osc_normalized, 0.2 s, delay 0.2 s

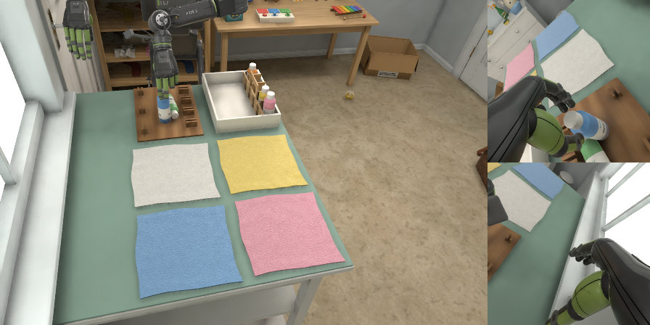R 500 -299 1061, 0 0 -100, 100 0 0, 96, tips 15 -12 123, 21 106 124, 4 106 125, -13 107 122, -28 104 102. L 584 -77 935, 0 0 -100, -100 -7 0, 40, tips 15 -19 124, 23 -74 126, 7 -74 125, -10 -41 66, -21 -39 59. Base. Camera 1691 -54 1682, -69 18 -70, 18 98 7

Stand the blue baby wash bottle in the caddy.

[0.000, 0.000, 0.000, 0.000, 0.000, 0.000, -1.00, 0.000, 0.000, 0.000, 0.000, 0.000, 0.000, 0.000, 0.000, 0.000, 0.000, 0.000, 0.000, 0.000, 0.000, 0.000, 0.000, 0.000, 0.000, 0.000, 0.000, 0.000, 0.65, 0.000, -0.059, 0.000, 0.000, 0.063, 0.000, 0.000, 0.060, 0.000, 0.000, 0.000, 0.000, 0.000, 0.000, 0.000, 0.000, 0.000, 0.000]
